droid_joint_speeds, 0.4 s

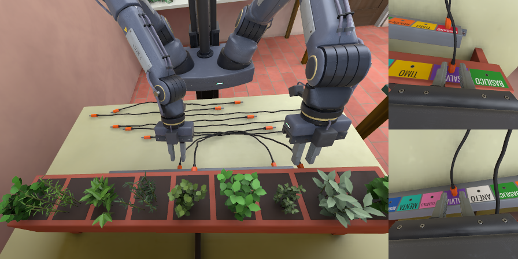R joints -13 46 1 93 -55 32 59, 589 -105 83, 41 -3 -91, 8 100 0, 24. L joints -7 45 -9 65 -18 55 11, 658 228 174, 28 2 -96, -6 100 0, 24. Torso joints 503. Base. Camera 868 2 583, -61 -9 -78, -1 99 -10

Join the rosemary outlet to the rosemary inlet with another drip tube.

[-0.33, -0.32, -0.18, 0.18, 0.15, 0.38, 0.63, 0.78, -0.29, -0.23, -0.32, 0.40, -0.08, -0.12, 0.83, 0.78, 0.000, 0.000, 0.000, 0.000]
